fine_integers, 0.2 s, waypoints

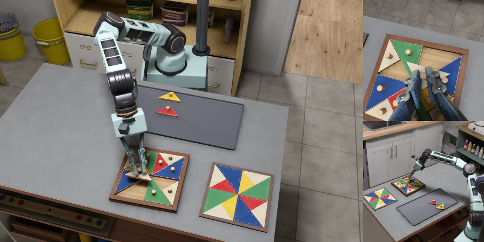R 713 -31 84, 44 18 -88, 36 -93 -1, 11. Camera 1375 163 1074, -66 -6 -75, -8 100 -1
71280,-3115,8427,-29041,-5313,-7320,1135

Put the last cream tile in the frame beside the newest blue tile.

74855,-5045,7384,-28978,-5672,-7505,40
